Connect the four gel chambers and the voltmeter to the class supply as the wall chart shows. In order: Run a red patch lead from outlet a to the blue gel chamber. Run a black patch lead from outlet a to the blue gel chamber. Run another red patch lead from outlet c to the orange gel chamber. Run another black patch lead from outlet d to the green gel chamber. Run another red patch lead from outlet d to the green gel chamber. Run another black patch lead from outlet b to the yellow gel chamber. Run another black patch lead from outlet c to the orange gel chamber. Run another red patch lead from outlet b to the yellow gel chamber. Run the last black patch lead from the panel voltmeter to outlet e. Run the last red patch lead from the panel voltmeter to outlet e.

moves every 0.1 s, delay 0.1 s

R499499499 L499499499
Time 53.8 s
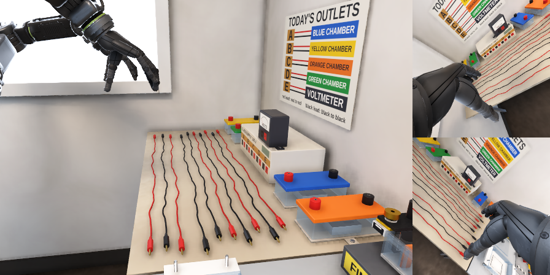C518 R459523408500600500596500529080t513490603i518589604m503590605r489590602l476588586e416462329 L424528506500600500404500471081t513510603i518411604m503411605r489410602l476412586e327494510

R499498498 L499497499
R499493498e501494500 L499493499e501493500
R499486498e501487500 L499486498e501486500
R499478499e501479501 L499478498e501478500
R499472499e500475501 L499471498e501473499
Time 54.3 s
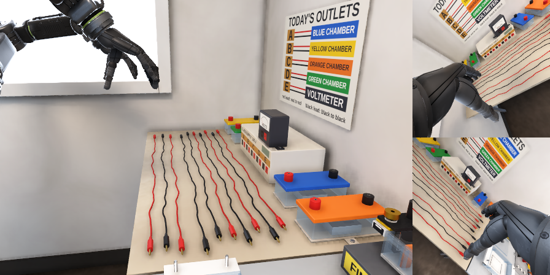C518 R459521408500600500596500529080t513490603i518589604m503590605r489590602l476588586e416461329 L424526506500600500404500471081t513510603i518411604m503411605r489410602l476412586e327492510

R499467499e500473500 L499466499e501470499
R499468498e500472500 L499468499e501470499
R500469498e500472500 L499469499e501470499
R500472498e501473500 L499472498e501472500
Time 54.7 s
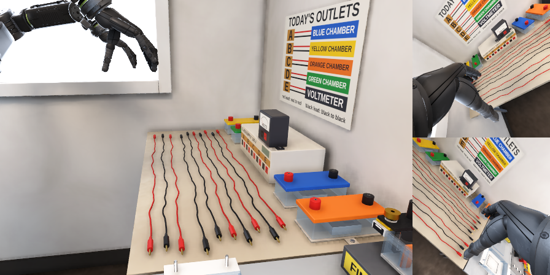C518 R459511408500600500596500529080t513490603i518589604m503590605r489590602l476588586e416452329 L424516506500600500404500471081t513510603i518411604m503411605r489410602l476412586e327483510

R500473499e501473501 L499472498e501472500
R499473499e501473501 L499472498e501473500
R499472499e500473501 L499472499e501472500
R499472498e500473500 L499472499e501473500
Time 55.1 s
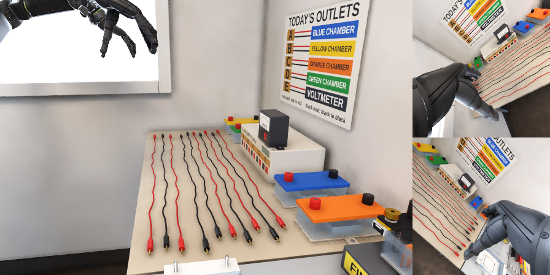C518 R459502408500600500596500529080t513490603i518589604m503590605r489590602l476588586e416443329 L424507506500600500404500471081t513510603i518411604m503411605r489410602l476412586e327474510

R499473498e501473500 L499473499e501473500
R499473498e501473500 L499472498e501472500
R499472499e501473501 L499472498e501472500
R499472499e501473501 L499472498e501472500
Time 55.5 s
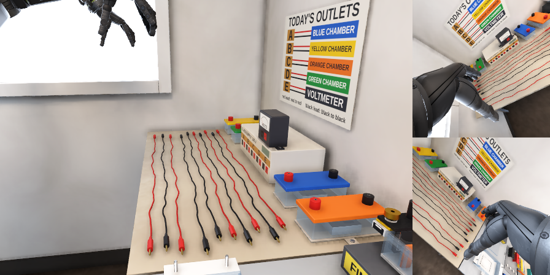C518 R459493408500600500596500529080t513490603i518589604m503590605r489590602l476588586e416434329 L424498506500600500404500471081t513510603i518411604m503411605r489410602l476412586e327465510

R499473499e501473501 L499473498e501473500
R499477498e501473501 L499476499e501474501
R499482498e501477501 L499482499e500479501
hold
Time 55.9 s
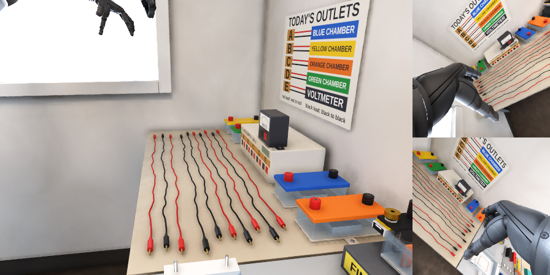C518 R459484408500600500596500529080t513490603i518589604m503590605r489590602l476588586e416425329 L424489506500600500404500471081t513510603i518411604m503411605r489410602l476412586e327456510

hold
hold
hold
hold
L499500499
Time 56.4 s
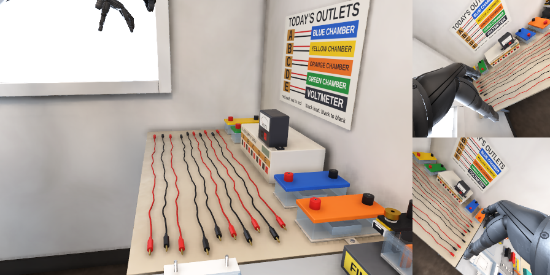C518 R459482408500600500596500529080t513490603i518589604m503590605r489590602l476588586e416422329 L424487506500600500404500471081t513510603i518411604m503411605r489410602l476412586e327453510

L500506502501501499500
L502515507502503499500e503517508
L504525511503504499500e504529513
L506536515505505498500e505542516
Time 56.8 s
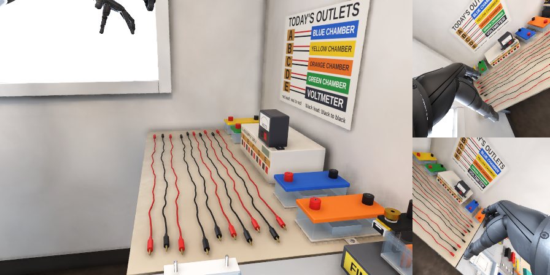C518 R459482408500600500596500529080t513490603i518589604m503590605r489590602l476588586e416422329 L424490507501600501404501473081t513510603i518411604m503411605r489410602l476412586e327455511

L507546517506506497500e504553516
L508556517507507496500e505564514
L509563515508507495500
L510570512509507493500e501586504
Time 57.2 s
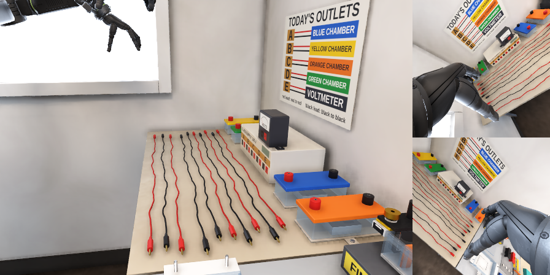C518 R459482408500600500596500529080t513490603i518589604m503590605r489590602l476588586e416422329 L427506514504600507402505480081t513510603i518411604m503410605r489410602l476412586e329472517

L510574507511506492500e501593495
L508577502512504491500e498598484
L505577496512501491500e496600471
L502574490513499491500e494598459
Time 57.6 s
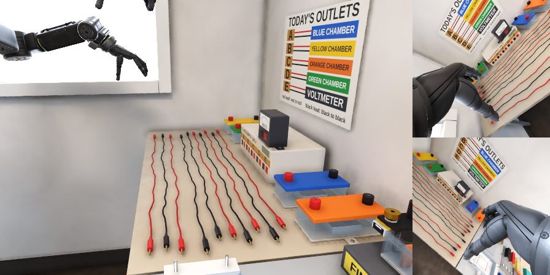C518 R459482408500600500596500529080t513490603i518589604m503590605r489590602l476588586e416422329 L431530517514597518402516488081t513510603i518411604m503410605r489410602l476412586e329501516

L498570485513497492500e493593447
L494564481514495493500e491586437
L489557479514492495500e491577429
L486549477514490497500e491566424
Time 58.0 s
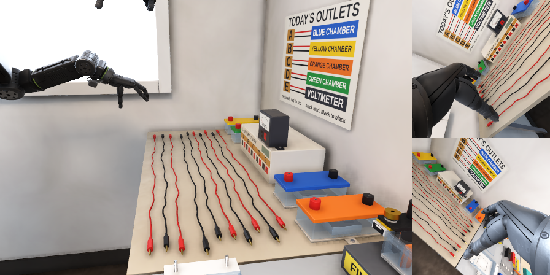C518 R459482408500600500596500529080t513490603i518589604m503590605r489590602l476588586e416421329 L431553513521592532404526488081t513510603i518411604m503410605r489410602l476412586e327532501

L482542477513489499500e492554422
L481535478512489500500e493542424
L480528479511489502500e494532428
L480522481510490503500e496523435
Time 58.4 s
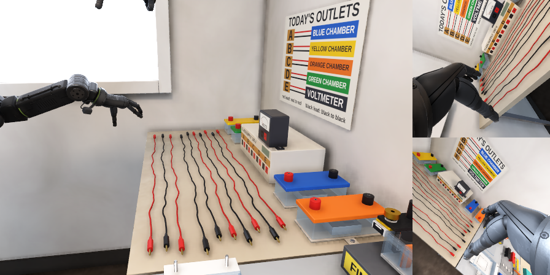C518 R459482408500600500596500529080t513490603i518589604m503590605r489590602l476588586e416421329 L426567507518586547407530480081t513510603i518411604m503410605r489410602l476412586e324551476

L481517484508491504500e497516444
L484512487506493503500e498511456
L488508490504495503500e499506468
L493504494503497502500
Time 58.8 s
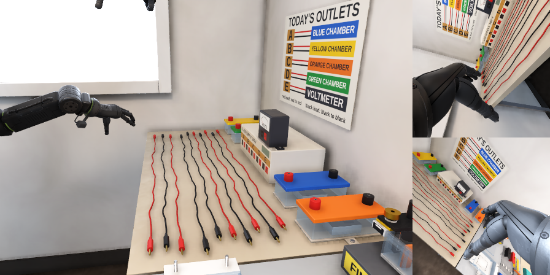C518 R459482408500600500596500529080t513490603i518589604m503590605r489590602l476588586e416421329 L420572502510582556408529474081t513510603i518411604m503410605r489410602l476412586e322558457

L496501497502498501500
hold
hold
hold
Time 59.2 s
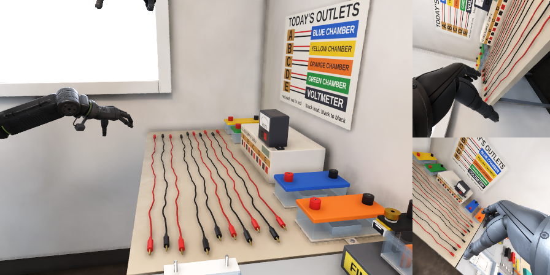C518 R459482408500600500596500529080t513490603i518589604m503590605r489590602l476588586e416421329 L419573501508581558408528473081t513510603i518411604m503410605r489410602l476412586e323558452

hold
hold
hold
L498499499
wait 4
R499501500500499500500
R498505501499497500500e506505500
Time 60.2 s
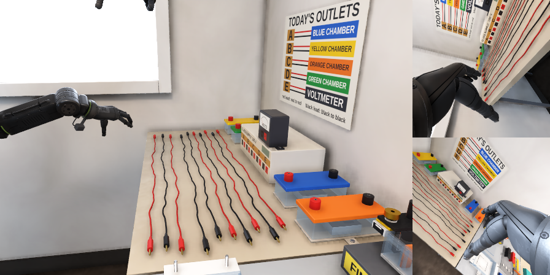C518 R459482408500600500596500529080t513490603i518589604m503590605r489590602l476588586e416421329 L418573501508581558408528473081t513510603i518411604m503410605r489410602l476412586e322558452

R497512503496492500500e513509500
R496520505494487500500e521515500
R495527507492482500500e528522500
R493534509491477500500e535530500
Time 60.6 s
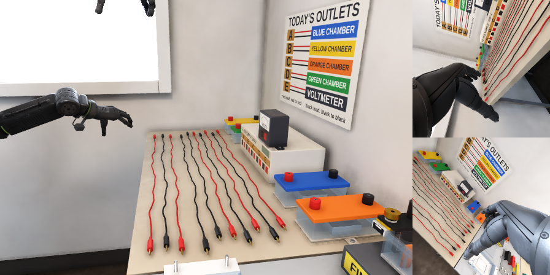C518 R458485409500600496593501536080t513490603i518589604m503590605r489590602l476588586e419424329 L418573501508581558408528473081t513510603i518411604m503410605r489410602l476412586e322558452

R491539510491472499500e540538499
R490543511492468498500e543547497
R489544511493466496500e544556495
R489543511495464494500e543565493
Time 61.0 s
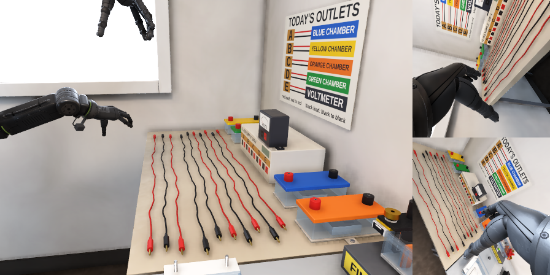C518 R456497412504599486579505561080t513490603i518589604m503590605r489590602l476588586e431435329 L418573501508581558408528473081t513510603i518411604m503410605r489410602l476412586e322558452

R490541511497465492500e540574491
R493538509500466489500e533580488
R496535506502469487500e525584485
R500532501504473484500e516587480
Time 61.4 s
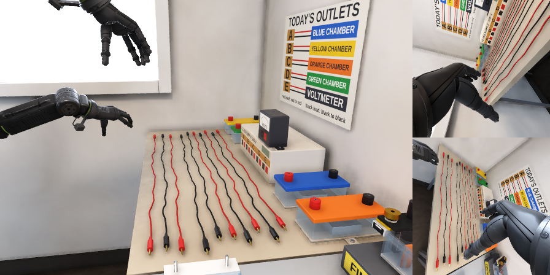C518 R453511416518597486549504587080t513490603i518589604m503590605r489590602l476588586e445457327 L418573501508581558408528473081t513510603i518411604m503410605r489410602l476412586e322558452

R504529495504478482500e507587479 Le501500499
R509526489504484481500e497585476
R513523483502489480500e489581476
R516521476500493479500e482572474
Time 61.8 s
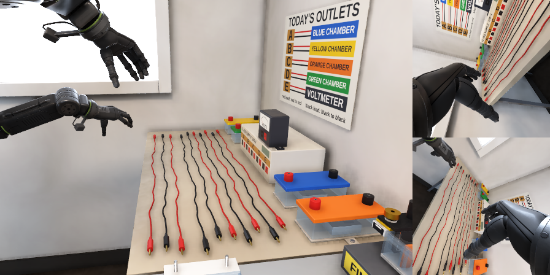C518 R455521416539592498522493597080t513490603i518589604m503590605r489590602l476588586e449485321 L419573501508581558408528473081t513510603i518411604m503410605r489410602l476412586e322558452

R517520471498497479500e477564473
R517518467496500479500e473556473
R515517464494502480500e471549475
R513515464493503482500e471540477
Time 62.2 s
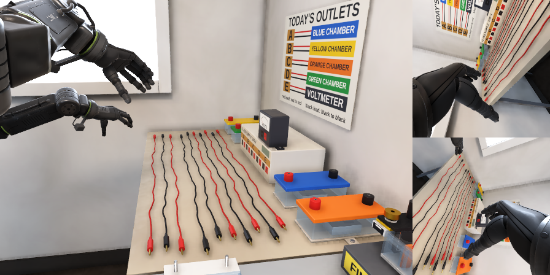C518 R462527408559581500514489598080t513490603i518589604m503590605r489590602l476588586e442507312 L418573501508581558408528473081t513510603i518411604m503410605r489410602l476412586e322558452

R511512466492504485500e473532480
R508509470492504487500e477524484
R506507475493504490500e481518487
R503505482495503493500e487512491
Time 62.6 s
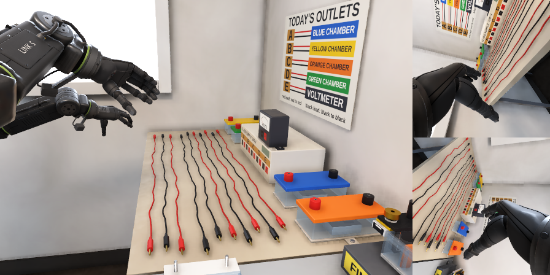C518 R467531396573568492516494598080t513490603i518589604m503590605r489590602l476588586e433519305 L418573501508581558408529473081t513510603i518411604m503410605r489410602l476412586e322558452

R502502489497502496500e492507495
R500501495
hold
hold
